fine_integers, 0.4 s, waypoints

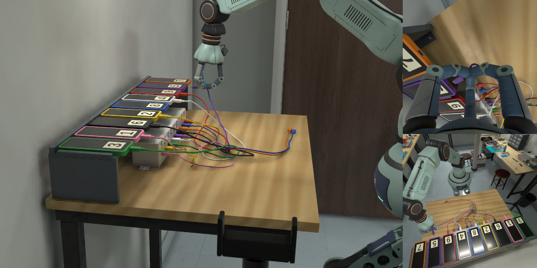R 562 -296 109, 12 -2 -99, -56 83 -8, 0, tips 0 -7 133, 7 5 133, -6 5 133. Base. Camera 321 1302 474, 15 -94 -31, -99 -16 1
56189,-29562,10872,-8908,28960,-813,0,0,-731,13270,699,459,13254,-615,484,13302,0,0,0

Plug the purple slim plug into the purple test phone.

57292,-29339,10689,-9151,28556,-2726,1131,0,874,11875,-1278,-776,11258,1483,-907,11108,-2,-1,1
